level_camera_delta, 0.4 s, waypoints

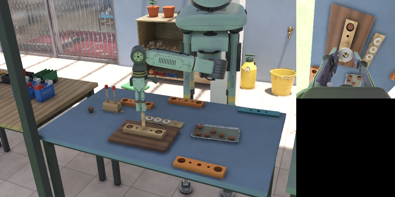R -66 650 1355, 0 100 0, 18 0 98, 40. Base. Camera 826, -2 42 91, 100 6 0

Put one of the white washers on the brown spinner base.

R500555500500500500496 B500500500
